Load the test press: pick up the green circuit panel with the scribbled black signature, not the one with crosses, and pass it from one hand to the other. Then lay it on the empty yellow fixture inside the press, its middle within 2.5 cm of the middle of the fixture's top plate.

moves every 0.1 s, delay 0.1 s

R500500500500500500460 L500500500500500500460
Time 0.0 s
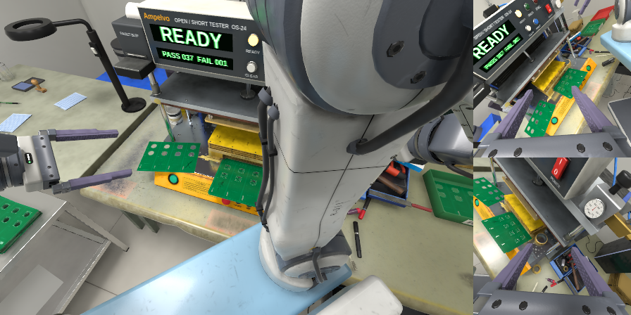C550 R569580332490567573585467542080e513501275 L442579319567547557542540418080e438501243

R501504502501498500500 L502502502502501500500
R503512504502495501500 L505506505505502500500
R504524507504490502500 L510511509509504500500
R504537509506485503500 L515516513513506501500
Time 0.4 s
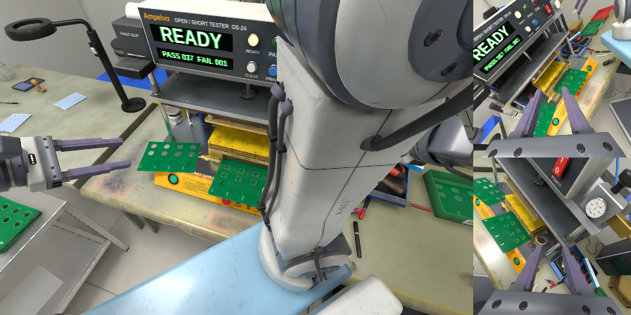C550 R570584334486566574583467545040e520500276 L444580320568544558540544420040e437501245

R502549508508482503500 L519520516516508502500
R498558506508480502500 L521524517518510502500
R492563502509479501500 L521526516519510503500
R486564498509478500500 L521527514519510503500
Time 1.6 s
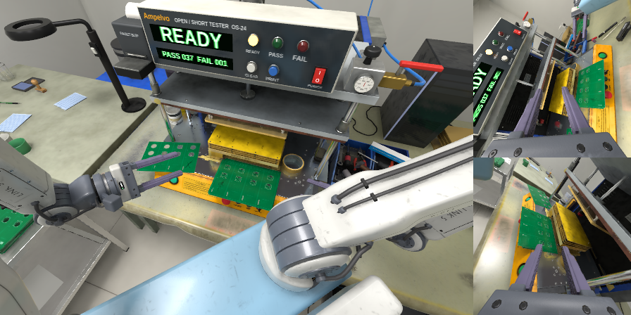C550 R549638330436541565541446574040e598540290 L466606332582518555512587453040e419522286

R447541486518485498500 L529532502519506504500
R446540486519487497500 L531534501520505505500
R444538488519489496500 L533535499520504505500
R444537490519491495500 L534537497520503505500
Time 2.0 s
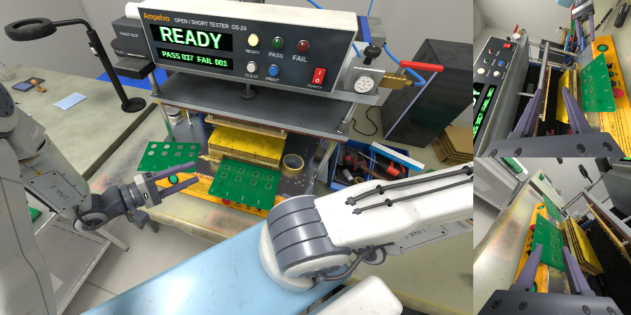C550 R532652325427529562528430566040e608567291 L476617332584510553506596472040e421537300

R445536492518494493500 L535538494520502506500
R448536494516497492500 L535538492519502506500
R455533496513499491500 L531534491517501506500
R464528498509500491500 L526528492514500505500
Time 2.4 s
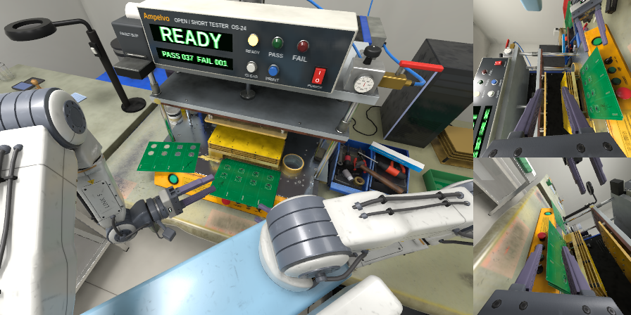C550 R514663323426523563520417553040e609594291 L487629330585504552499600493040e429555312

R476520499505501493500 L517519494509500504500
L510511496
L504504498502500501500
R499501500 L501501499
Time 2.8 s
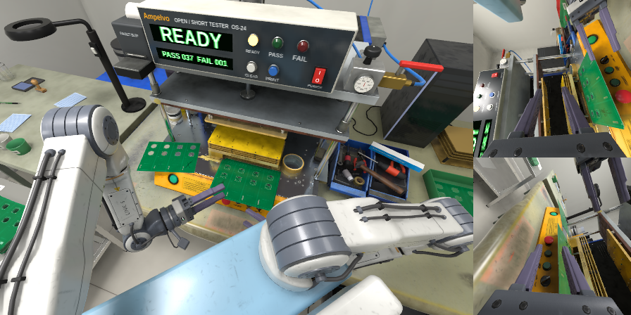C550 R509669323428524565515414549040e607603290 L491634328585503552496600502040e434562315

L500500500
hold
R499500501500500500484
R497501507
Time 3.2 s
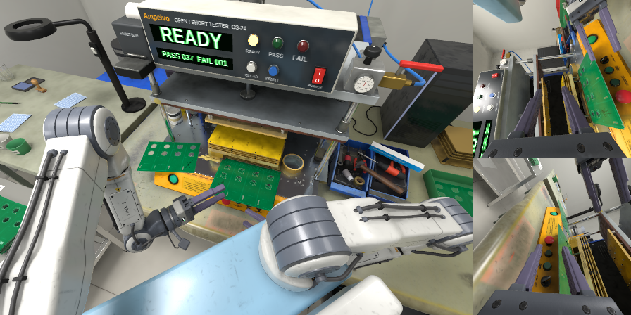C550 R508669323428524565515414549024e607603291 L491634329585502552496600502040e434562315

R494502514501500500500
R490502524
R487502530501500499500
R486501531
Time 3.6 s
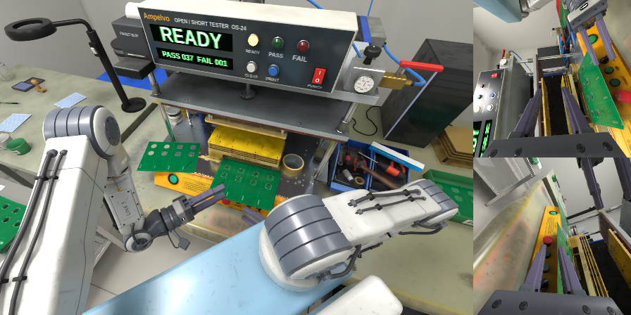C550 R506669330427524565515414548024e601604310 L491634329585503552496600502040e434562315

R487500528
R490499522
R493499517
R496499510
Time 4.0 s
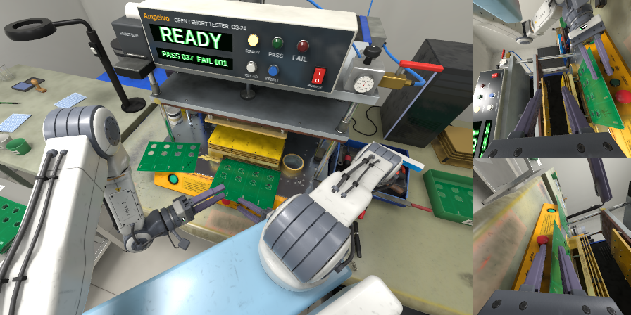C550 R502669338427524564514413548024e587603332 L491634329585503552496600502040e434562315

hold
hold
hold
R500500500500500500476
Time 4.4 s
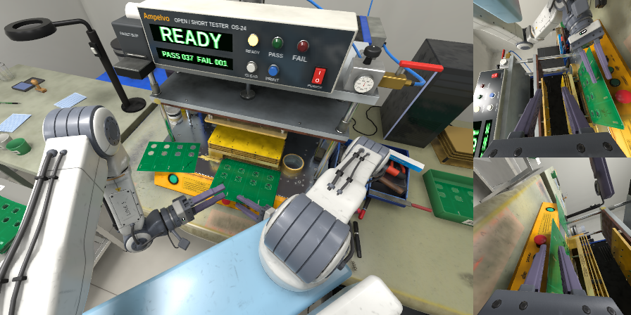C550 R502669339428524565514413548024e584602335 L491634329585502552496600502040e434562315

hold
hold
hold
hold
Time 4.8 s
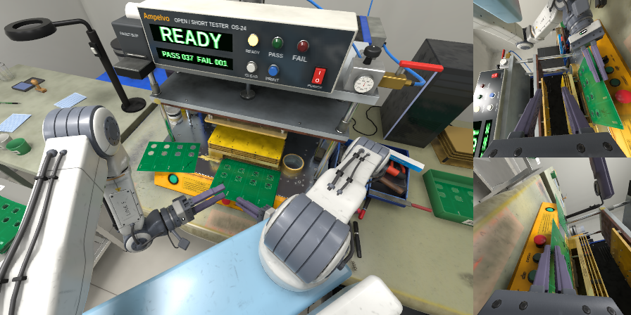C550 R502669339428523565514413547007e585603335 L491634329585502552496600502040e434562315

hold
R498500495
R497500490500500500500
R497498488503500499500
R498497491507500498500
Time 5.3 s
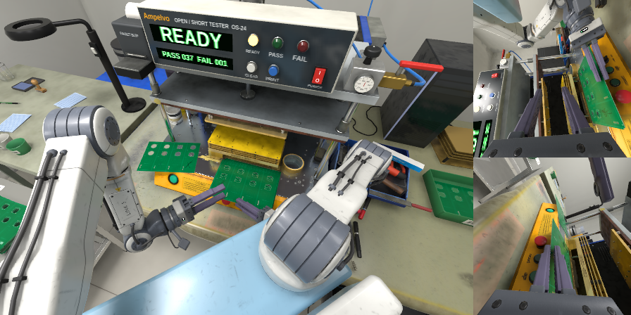C550 R501669337428522566514412545007e587605331 L491634329585502552496600502040e434562315

R498495494512500496500
R498494496516500495500
R499493497519500494500
R499493496520500493500
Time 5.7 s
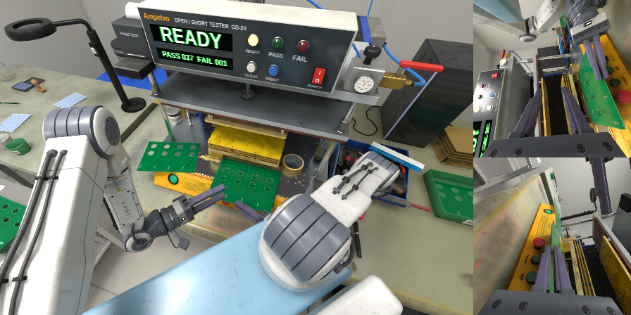C550 R500667335429515569510405530004e590610325 L491634329585502552496600502040e434562315

R499493496520500493500
R499490496520500493500 L499501500500499500500
R498479495518499494500 L495505503500497499500
R497465496515499496500 L489510505501495499500
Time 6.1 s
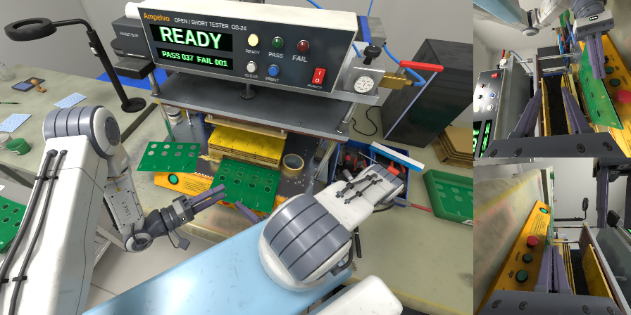C550 R500664334430504571502400508001e592614319 L491634329585502553496600502040e434562315

R496453502511496498500 L482515508502492498500
R495448509507494500500 L477519510503490498500
R495453514505492501500 L476520510503489498500
R495463514504493502500 L479517508502490499500
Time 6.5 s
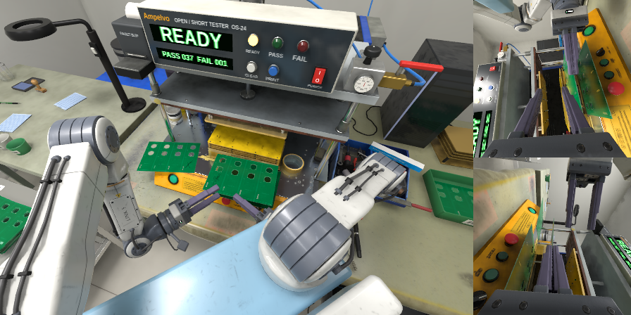C550 R499648336426498567500400498001e589603329 L485640332579499561498600504040e429571316

R496477510503495502500 L486511504
hold
L498502501
hold
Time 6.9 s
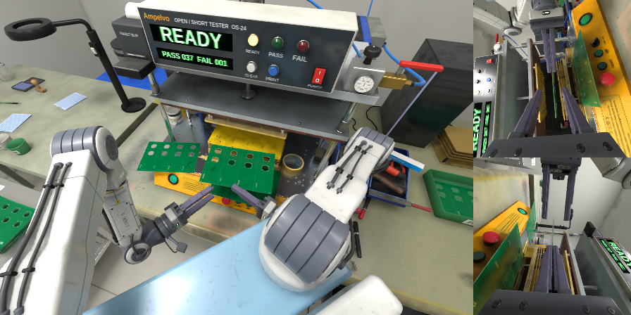C550 R498643338423496563502400496001e584596337 L481642333576498565498600505040e427575316

hold
hold
R501499500501500500500 L504500505499500499484
L508499511498500499500
L512499516
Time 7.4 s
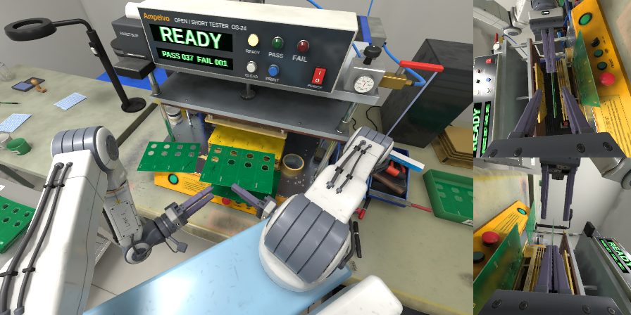C550 R498643338423496563502400495001e584596337 L482643334576498565499600504026e429575317

R500500500 L513499518
L512500516
L509499514
L506499508
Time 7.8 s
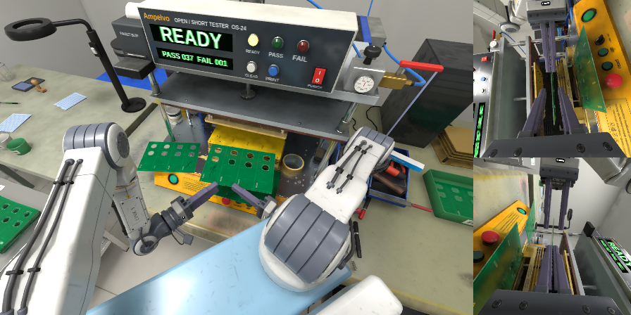C550 R498643338423495563502400495001e584596337 L486642339576499565499600503024e435573317

hold
L501500501
hold
L500500500500499500476
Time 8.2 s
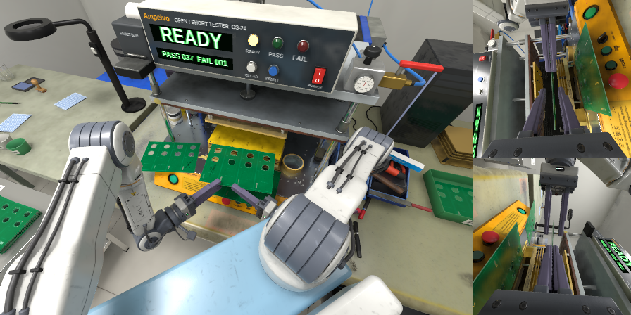C550 R498643338423495563502400495001e584596337 L487642341576499565499600503024e437572318

hold
L500500500
hold
hold
hold
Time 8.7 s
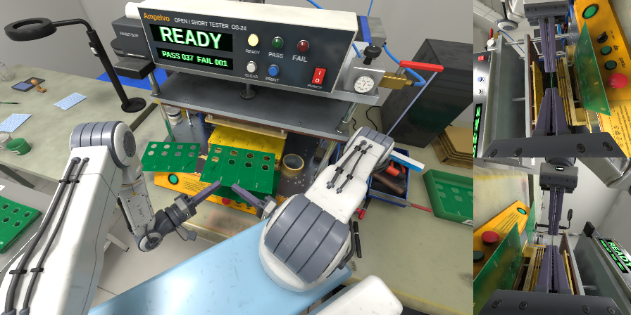C550 R498643338423496563502400495001e584596337 L487642341575499566498600503001e437572318

R500500500500500500529
hold
hold
hold
R502500496
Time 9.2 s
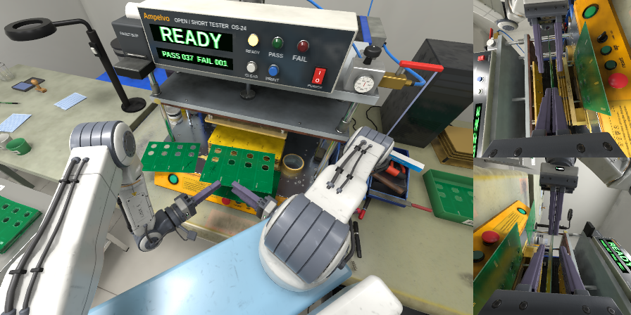C550 R498643338423496563502400495030e584596337 L487642341575499566499600503001e437572318

R505500490
R510500481 L501499505500501499500
R515499474501501500500 L502499514499502499500
R518496475503502500530 L504499527
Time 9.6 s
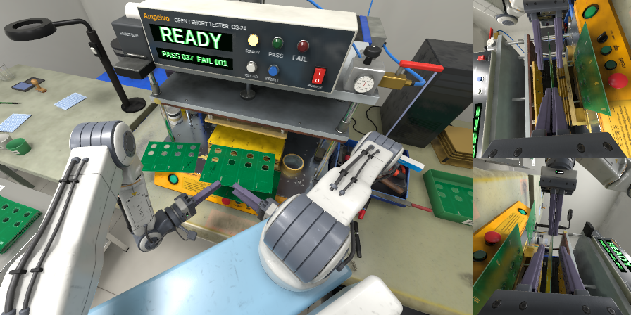C550 R500643335423495564502400495030e594597325 L487642341575499566499600503001e437572317

R518491481506503500500 L507498540499503500500
R514490490507503500500 L509497551499504500500
L509497559498505500500
L509497563498504500500
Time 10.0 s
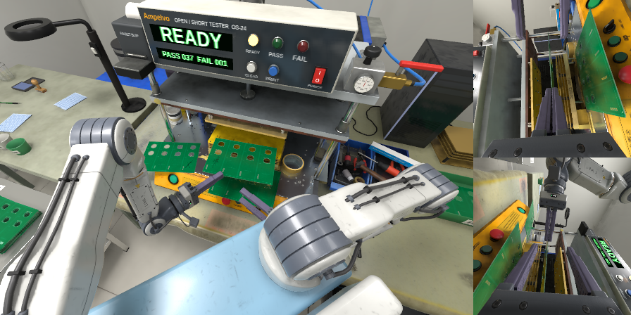C550 R505640329425492566502401489060e605597305 L489642354578500563499600501001e440569317

L510497564498504500500
L511497563497504500500
L510499560496504500500
L509501552496503500500
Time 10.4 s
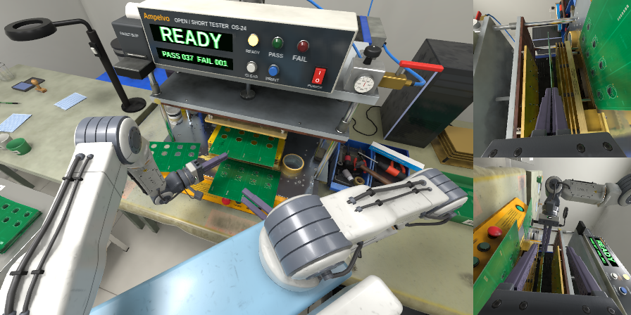C550 R506640329426491566502401488060e605597305 L493641375581502558499600498001e442570318

L508504542496502501500
L507505531496501501500
L505506522496500501500
L503505514
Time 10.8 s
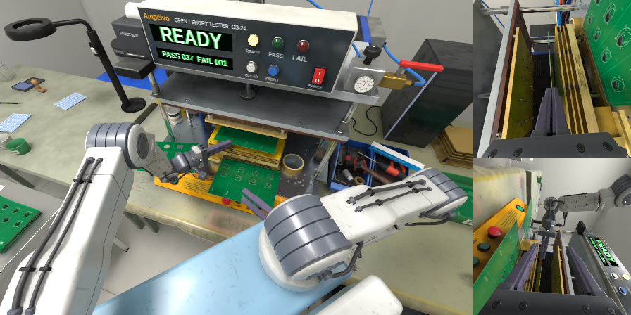C550 R506640329425491566502401488060e605597305 L495642388583505556498600493001e444575318

L502503508498499500500
hold
L500500501
hold
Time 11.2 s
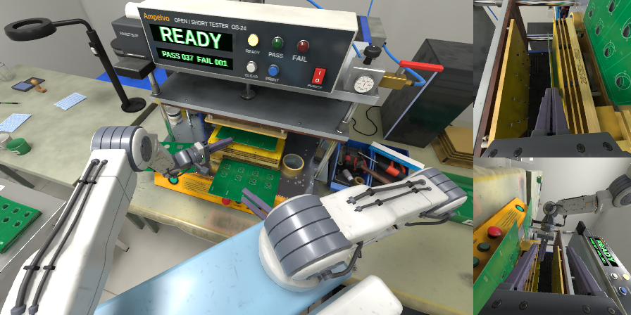C550 R506640329425491566502401488060e605597305 L496644391583507556497600491001e444576318

hold
L499500500500500500515
L499500500500500500513
hold
R500500500
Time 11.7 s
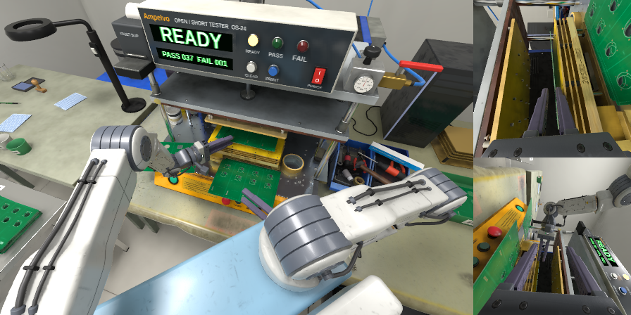C550 R506640329425491566502401488060e605597305 L496643391583507556497600491013e444575319

L500502500498499501500
L500502500495500502500
L500502500489500503500
L500502500484500505500
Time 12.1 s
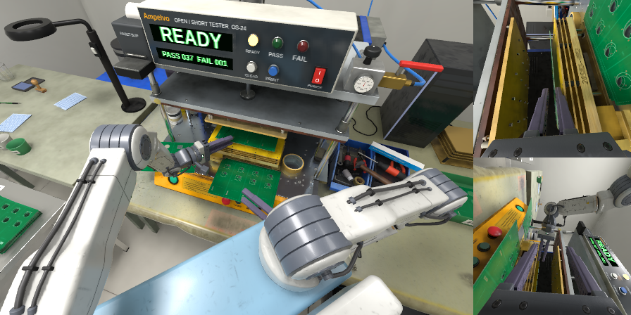C550 R506640329425491566502401488060e605597305 L496643391582511556496599487013e444573318

L500502501480500506500
L500502500477500508500
L498500494478500507500
L494498482481500507500
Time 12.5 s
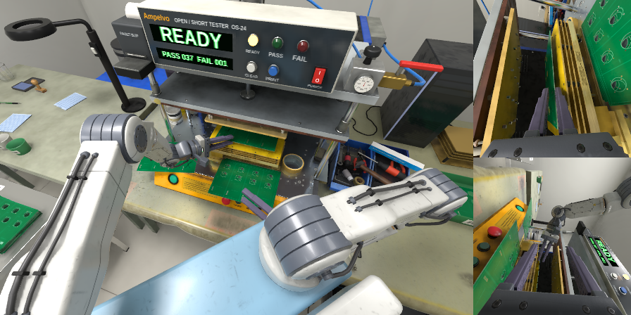C550 R506640329425491566502401488060e605597305 L496643392581529551489593464013e445565317

L490492467486500505537
L486483455
L485480450
L485477456
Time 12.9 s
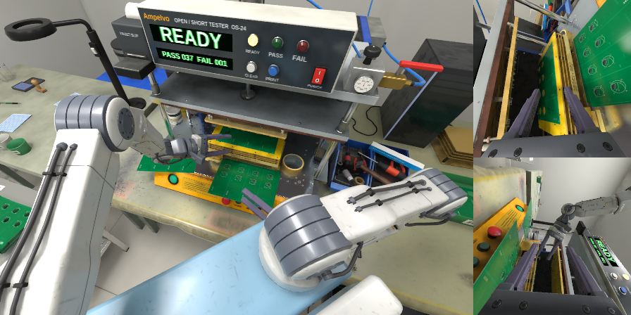C550 R505640329425491566502401488060e605597305 L492640380579539547485587453050e443552313

L490481469
L495489482
L498495493
hold
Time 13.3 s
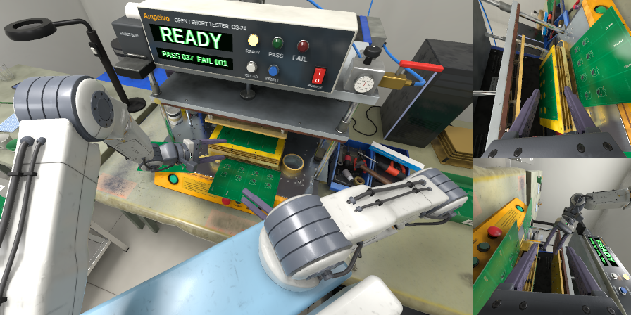C550 R506640329425491566502401488060e605597305 L490635372579539547485587453050e441544309

hold
hold
hold
hold
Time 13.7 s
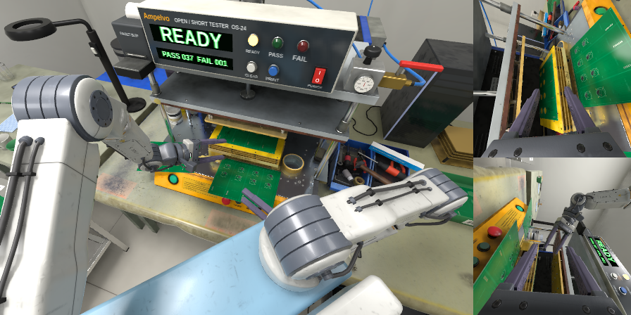C550 R506640329425491566502401488060e605597305 L490635372579539547485587453050e441544309

hold
hold
hold
hold
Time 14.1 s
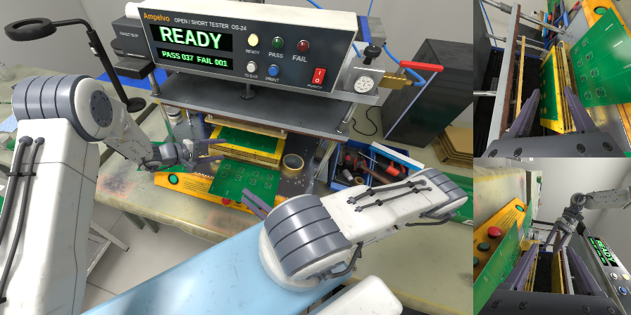C550 R506640329425491566502401488060e605597305 L490635372579539547485587453050e441545309

done
